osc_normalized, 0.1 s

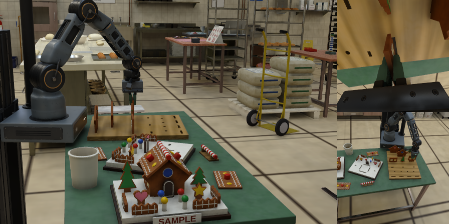R 382 271 104, 1 0 -100, -99 -13 -1, 7. Base. Camera 551 -1713 559, 0 97 -25, 100 0 1

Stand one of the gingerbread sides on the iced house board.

[0.067, -0.120, 0.020, 0.000, -0.001, 0.087, 0.90, 0.000, 0.000, 0.000]
